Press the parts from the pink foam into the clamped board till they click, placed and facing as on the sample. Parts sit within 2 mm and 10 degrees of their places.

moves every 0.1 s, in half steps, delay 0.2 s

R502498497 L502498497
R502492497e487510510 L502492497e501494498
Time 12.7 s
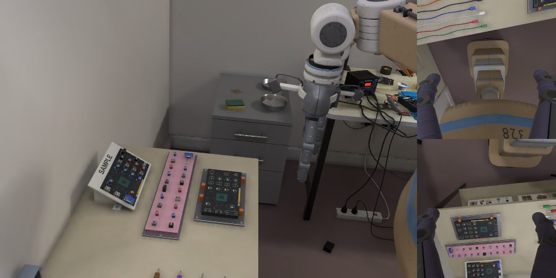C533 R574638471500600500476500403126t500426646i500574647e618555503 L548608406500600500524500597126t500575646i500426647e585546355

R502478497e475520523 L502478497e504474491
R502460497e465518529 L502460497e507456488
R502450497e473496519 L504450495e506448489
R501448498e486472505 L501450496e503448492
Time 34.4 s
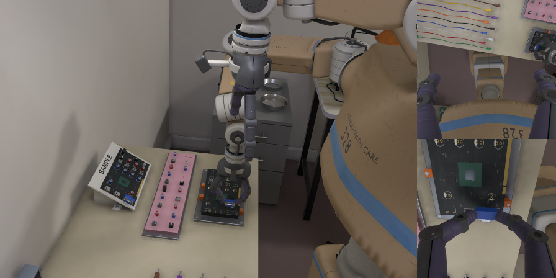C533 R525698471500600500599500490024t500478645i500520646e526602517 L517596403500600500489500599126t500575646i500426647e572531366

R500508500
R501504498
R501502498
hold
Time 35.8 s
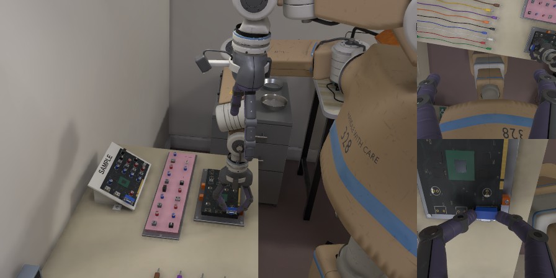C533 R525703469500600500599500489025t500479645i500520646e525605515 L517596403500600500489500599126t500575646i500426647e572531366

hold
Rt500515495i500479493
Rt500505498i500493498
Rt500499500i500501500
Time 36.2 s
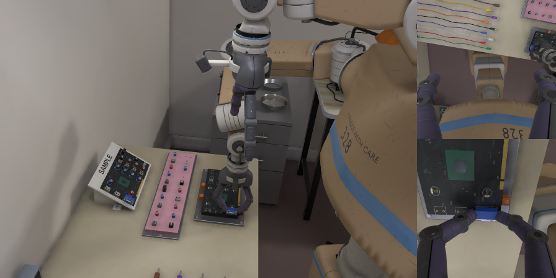C533 R526703469500600500599500489025t500479645i500520646e525606515 L517596403500600500489500599126t500575646i500426647e572531366

Rt500497500i500503500
Rt500497500
hold
R503494500i500501500
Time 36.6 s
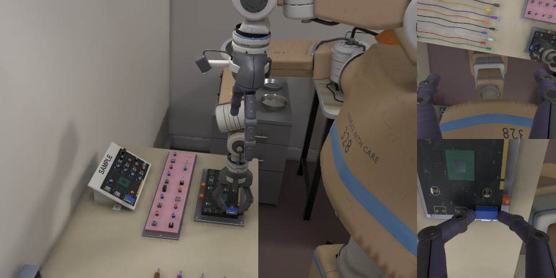C533 R525703469500600500599500489029t500477645i500522646e525606515 L517596403500600500489500599126t500575646i500426647e572531366

R503484500i500502500
R503472500t500505500i500496500
R503476500t500509500
Rt500504500
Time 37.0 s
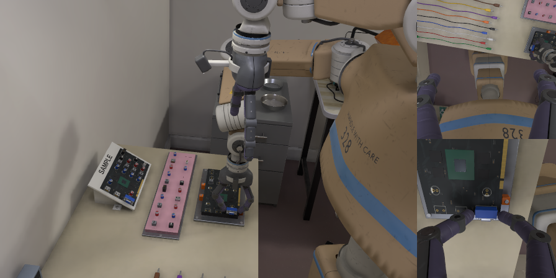C533 R526702469500600500599500489032t500475645i500524646e525605515 L517596403500600500489500599126t500575646i500426647e572531366

R503494500t500504500i500496500e498490499
Rt500499500i500499500
Rt500507498i500489497
R501500498t500502500i500497500
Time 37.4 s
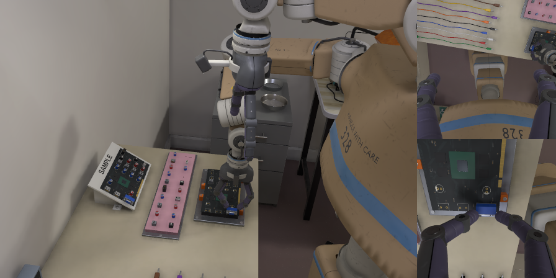C533 R526699469500600500599500489022t500481645i500519646e525603515 L517596403500600500489500599126t500575646i500426647e572531366

R501500498t500510496i500485494
R504502498t500498501i500502501
R504508498t500497502i500504502
R501516498
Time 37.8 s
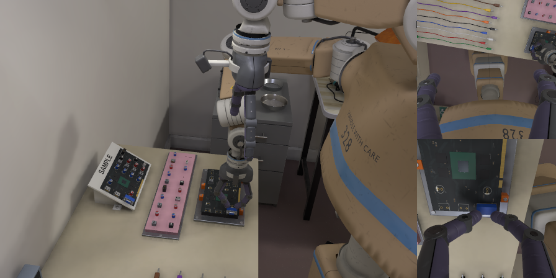C533 R525699470500600500599500489009t500486644i500512645e525602515 L517596403500600500489500599126t500575646i500426647e572531365

R501520498
R503522500i500503502
R503522500t500498501i500504503
Rt500502500i500500501
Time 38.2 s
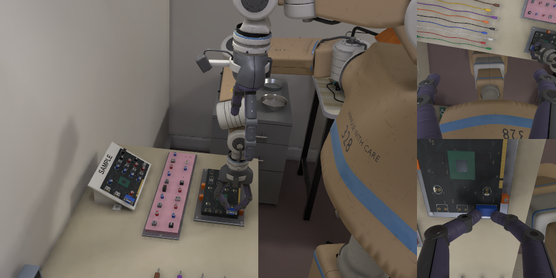C533 R526701469500600500599500489012t500485645i500513645e525604515 L517596403500600500489500599126t500575646i500426647e572531365

Rt500507498i500491498
R503520500t500513495i500482494
R503516500t500516493i500477491
R508496499t500509497i500488496
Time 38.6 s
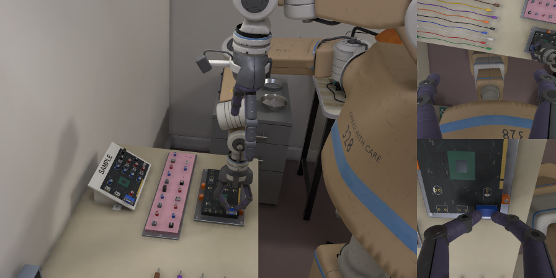C533 R525701470500600500599500490012t500485645i500514644e525604515 L517596403500600500489500599126t500575646i500426647e571531366

R510476500500502497500t500498502i500506503
R486470505501510498500t500493503i500514506
R453474512500522500500t500492503i500514505
R415486523500538500500
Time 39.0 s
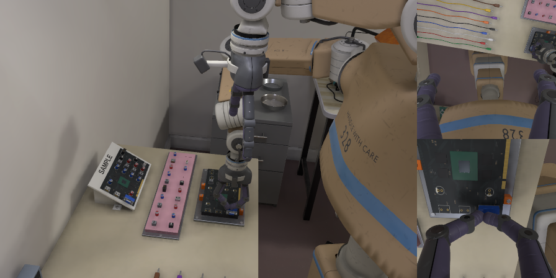C533 R525701470500600500599500489000t500490643i500503641e525603515 L516596403500600500489500599126t500575646i500426647e572531366

R387496533500548500500
R375498536500554500500
R378498535500554500500
R375498536502556501500
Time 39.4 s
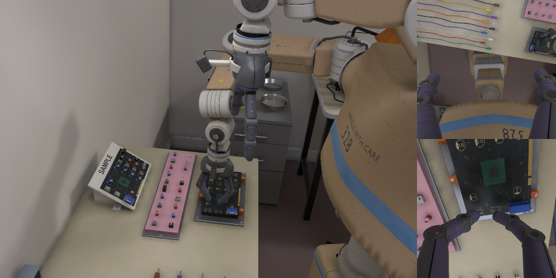C533 R509698474500600500594500465018t500482646i500517646e525600517 L517596403500600500489500599126t500575646i500426647e572531365

R381504535500554503500
R403512529500544503500
R429516521502532504500
R462510511503518502500
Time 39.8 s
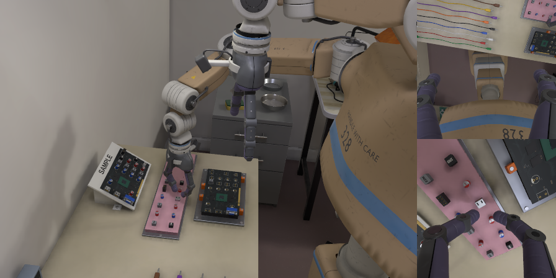C533 R484698482501600499574499433018t500482646i500517646e522602508 L517596403500600500489500599126t500575646i500426647e572531365

R489502502
hold
hold
hold
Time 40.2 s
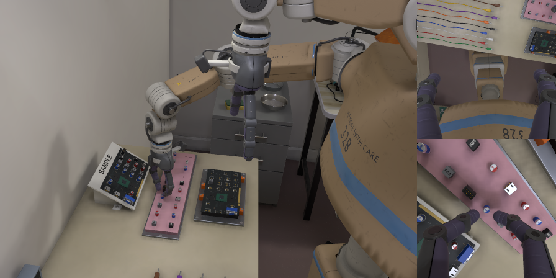C533 R473701485501600500563499422018t500482646i500517646e520605498 L517596403500600500489500599126t500575646i500426647e572531365

hold
hold
R506496499
hold
R506496499
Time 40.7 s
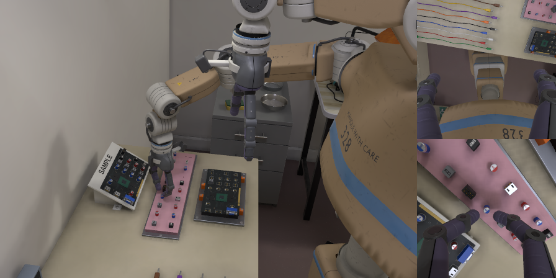C533 R473701485500600500563500422018t500482646i500517646e520606498 L517596403500600500489500599126t500575646i500426647e572531365

hold
hold
R506506499
R506516499
R506518499
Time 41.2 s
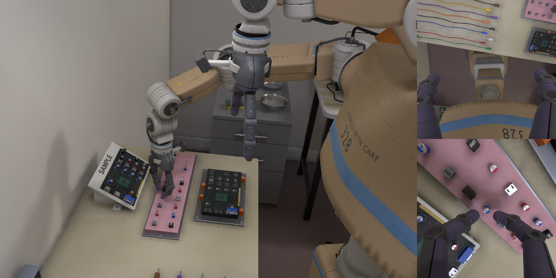C533 R473701485500600500563500422018t500482646i500517646e520605498 L517596403500600500489500599126t500575646i500426647e572531365

R504512498t500505500i500496500
hold
Rt500506500i500496500
Rt500505500i500496500
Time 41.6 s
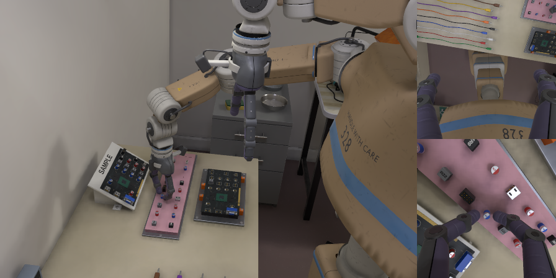C533 R474705485500600500563500422017t500483646i500517646e520608496 L517596403500600500489500599126t500575646i500426647e572531365

Rt500505500i500496500
Rt500501500i500499500
Rt500504498i500494498
Rt500506497i500491496
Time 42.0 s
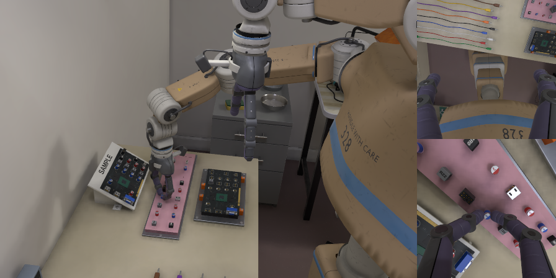C533 R474705485500600500563500422007t500489647i500513647e520608496 L517596403500600500489500599126t500575646i500426647e572531365

R506494499
R506476499t500507497i500490496
R508458499500504500500
R522458504500522500500
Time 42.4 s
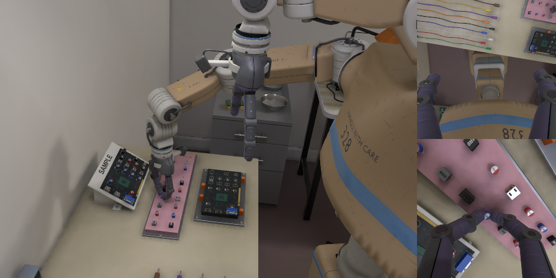C533 R474705485500600500563500422006t500490646i500512646e520608497 L517596403500600500489500599126t500575646i500426647e572531365

R543470510500546500500e513482560
R564484518500574500500e526494578
R582492524500596500500e538508586
R589496528500606500500e544518581
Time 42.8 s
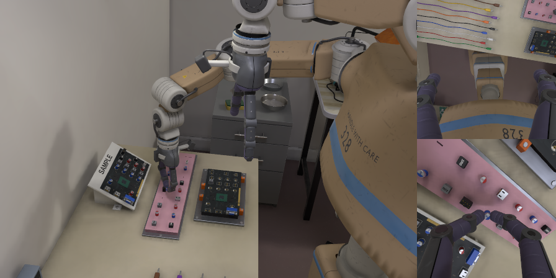C533 R479698487500600500544500410005t500490646i500512646e521603506 L517596403500600500489500599126t500575646i500426647e572531365

R591498526498608499500e547516573
R589498525498610499500e548510566
R586498525498606499500e543502555
R573496520498590499500e538494546
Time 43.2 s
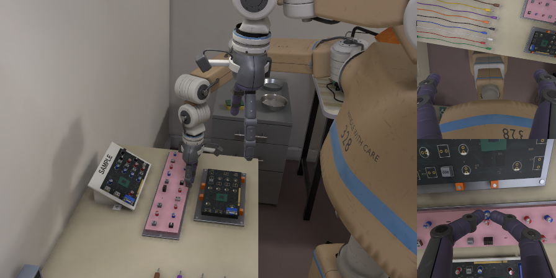C533 R497698493499600500471500404005t500490646i500512646e531605524 L517596403500600500489500599126t500575646i500426647e572530365

R555498514498566499500
R532508507500536497500
R513514502501514498500
R504514498
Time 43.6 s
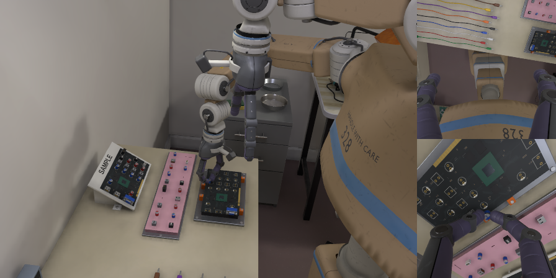C533 R510698497499600500424499435005t500490646i500512646e539605534 L517596403500600500489500599126t500575646i500426647e572531365

R500508497500500500500
R501504498
hold
R504500498
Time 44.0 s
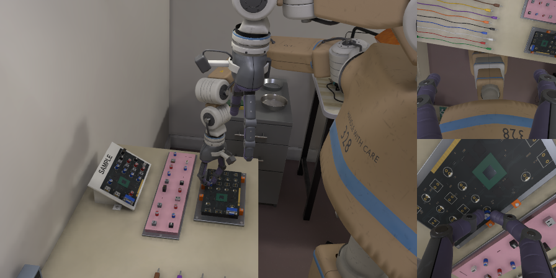C533 R510701497500600500422500437005t500490646i500512646e539607534 L517596403500600500489500599126t500575646i500426647e572531365

hold
hold
R501496498
hold
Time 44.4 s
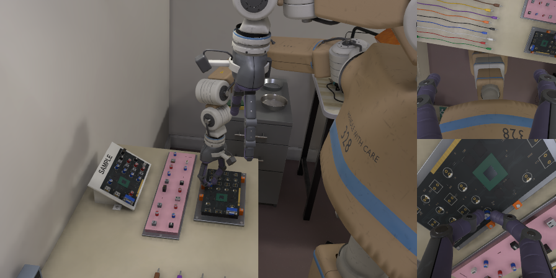C533 R510702497500600500422500437005t500490646i500512646e539607534 L517596403500600500489500599126t500575646i500426647e572531365

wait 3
R501496498
hold
hold
R501496498
hold
R501498498t500507497i500488495
R503500500t500508497i500487495
R504502498t500509496
R504502498
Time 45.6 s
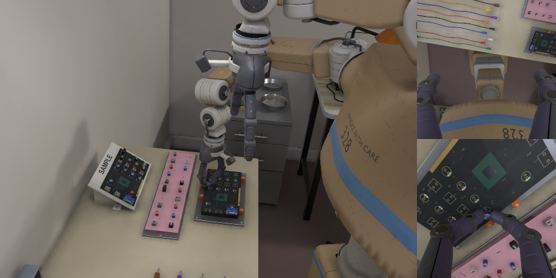C533 R510702497500600500422500437005t500490646i500512646e539607534 L517596403500600500489500599126t500575646i500426647e572531365

R502502497
R501500498
hold
hold
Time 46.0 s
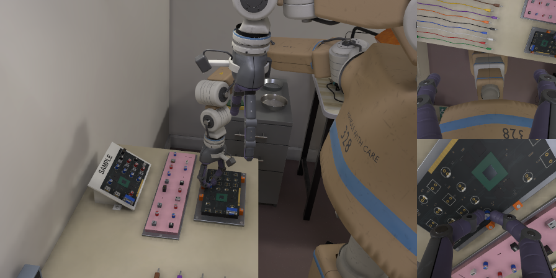C533 R510703497500600500422500437005t500490646i500512646e539608534 L517596403500600500489500599126t500575646i500426647e572531365

Rt500506498i500490496
Rt500502499i500496499
Rt500499500i500501500
Rt500497500i500503500
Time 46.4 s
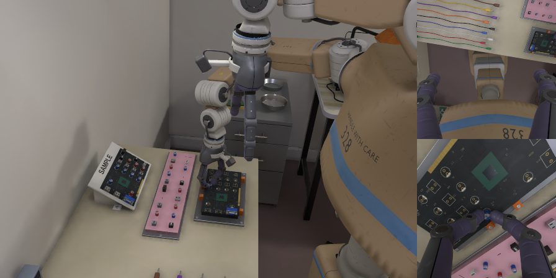C533 R510703497500600500422500437005t500490646i500512646e539608534 L517596403500600500489500599126t500575646i500426647e572531365

Rt500497500i500504500
hold
Rt500497500i500501500
hold
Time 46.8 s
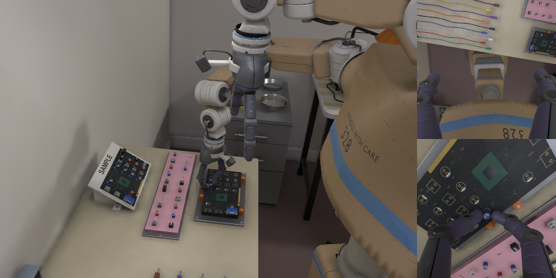C533 R510703497500600500422500437012t500487646i500515647e539608534 L517596403500600500489500599126t500575646i500426647e572531365

hold
R504484498
R504474498
R501476498
R501484498t500506500i500495500
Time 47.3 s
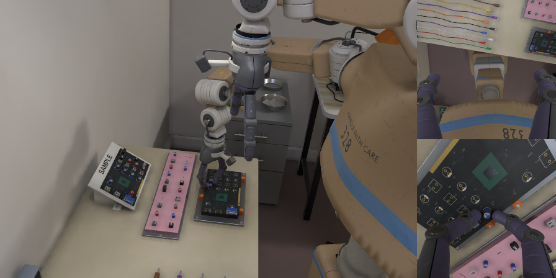C533 R510702497500600500422500437015t500484646i500516647e539607534 L517596403500600500489500599126t500575646i500426647e572531365

R500492497
R501498498t500506500i500495500
Rt500506500i500495500
Rt500506500i500495500
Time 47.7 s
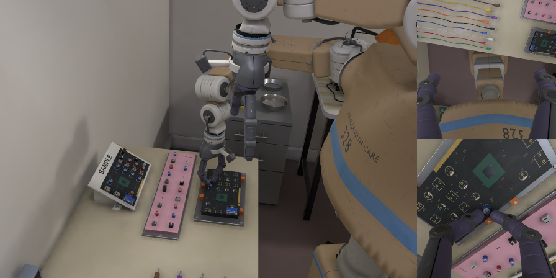C533 R510699497500600500422500437006t500489646i500512647e539606534 L517596403500600500489500599126t500575646i500426647e572531365

R501498498i500495500
R502500497t500503499i500497499
R502506497t500508496i500488495
R503512500t500505498i500493497
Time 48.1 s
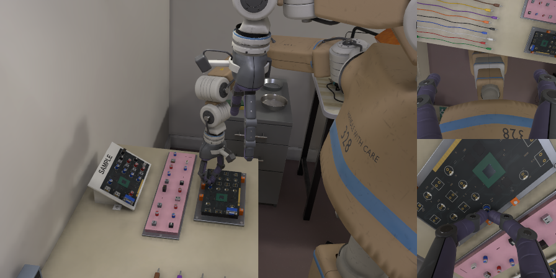C533 R510699497500600500422500437000t500494647i500508647e539606534 L517596403500600500489500599126t500575646i500426647e572531365

R503514500
R503514500
R501514498t500506498i500490496
Rt500506497i500488495
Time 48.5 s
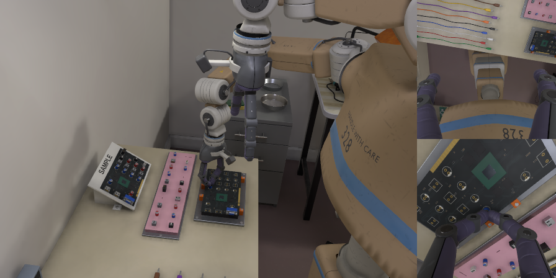C533 R510701497500600500422500437000t500496646i500508647e539607534 L517596403500600500489500599126t500575646i500426647e572531365

Rt500507497i500487494
Rt500508497i500486494
R501510498i500486494
R501496498t500503499i500492496
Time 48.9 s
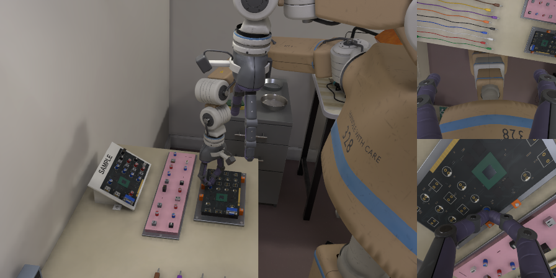C533 R510701497500600500422500437000t500496645i500508647e539607534 L517596403500600500489500599126t500575646i500426647e571531366

R500482503500498500500t500497500i500498498
R490476520500486500500t500486501i500510500
R479478542499470502500t500486500i500511500
R460486573499450502500i500510501
R448494596500436500500t500496500
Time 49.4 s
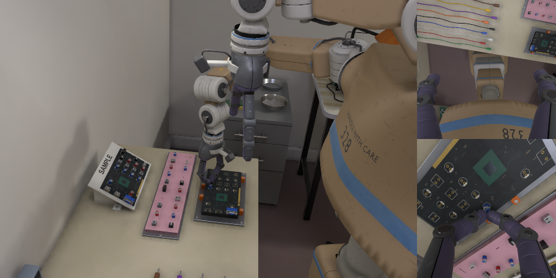C533 R509699499501600500425500434001t500491646i500509646e539606535 L516596403500600500489500599126t500575646i500426647e572531366

R441500608502428501500
R440504605502428501500
R452510587502440501500
R464512561502456501500
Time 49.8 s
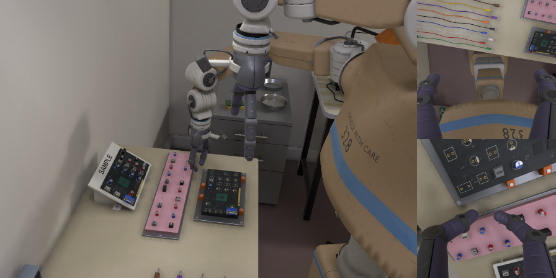C533 R498698517501600499457500410021t500481646i500518647e541603537 L517596403500600500489500599126t500575646i500426647e572531365

R483508532502474501500
R496502509
hold
R504498498502500501500
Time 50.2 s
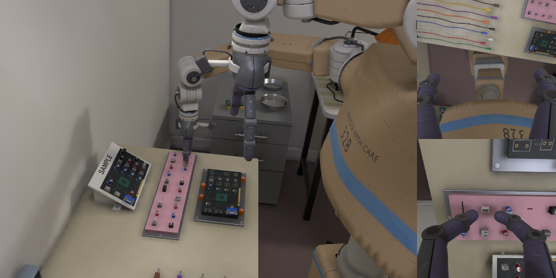C533 R491701531501600499488499401021t500481646i500518647e537604533 L517596403500600500489500599126t500575646i500426647e572531365

hold
hold
R502508497
R504520498
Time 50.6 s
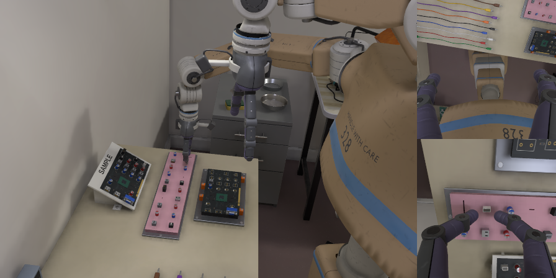C533 R490701531500600500490500401021t500481646i500518647e537604533 L517596403500600500489500599126t500575646i500426647e572531365

R504522498e492510487
R504514498
hold
hold
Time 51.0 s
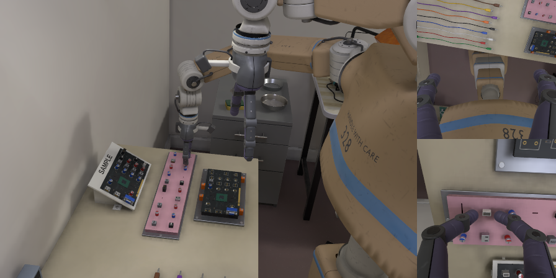C533 R490704531500600500490500401021t500481646i500518647e537606532 L517596403500600500489500599126t500575646i500426647e572531365

hold
Rt500505500i500495500
hold
Rt500505500i500495500
Rt500505500i500495500
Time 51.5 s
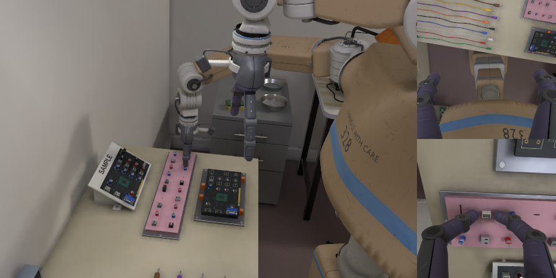C533 R490706531500600500490500401020t500482646i500518647e536606531 L517596403500600500489500599126t500575646i500426647e572531365

Rt500505500i500495500
Rt500501499i500498499
Rt500503498i500493497
Rt500507497i500489495
